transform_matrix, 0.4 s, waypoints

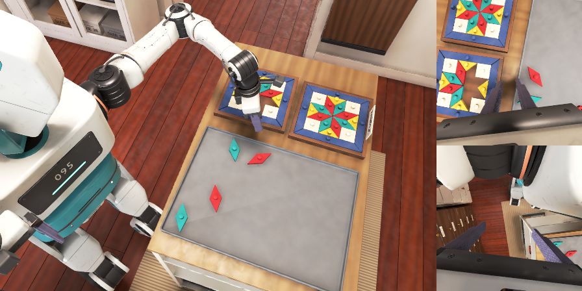R 213 -181 226, 0 0 -100, 0 100 0, 128. L 381 491 86, 21 15 -97, 55 -83 0, 36. Base. Camera 599 -67 936, -28 42 -86, 83 56 1
right matrix: -1.000 0.000 0.001 0.213 0.000 1.000 0.000 -0.181 -0.001 0.000 -1.000 0.226; gripper: 0.128
left matrix: 0.807 0.551 0.213 0.381 0.531 -0.835 0.145 0.491 0.258 -0.004 -0.966 0.086; gripper: 0.036
base: 0.000 0.000 0.000

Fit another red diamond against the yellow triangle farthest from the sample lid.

right matrix: -1.000 0.000 0.000 0.213 0.000 1.000 0.000 -0.181 0.000 0.000 -1.000 0.226
left matrix: 0.835 0.502 0.224 0.438 0.486 -0.865 0.127 0.422 0.257 0.002 -0.966 0.062
